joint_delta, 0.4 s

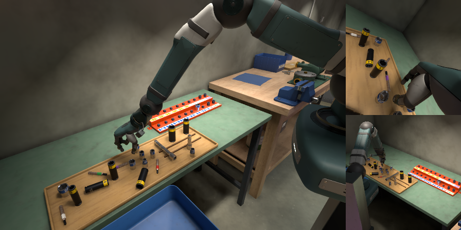R joints -12 55 91 -4 0, 685 153 78, 0 0 -100, 98 22 0, 20, tips 15 23 124, 15 71 125, 6 43 74. Torso joints 758. Base. Camera 239 556 554, 44 -75 -49, -87 -49 -3

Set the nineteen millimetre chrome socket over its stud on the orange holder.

R481513542444500501t500500500i500499500m500501500
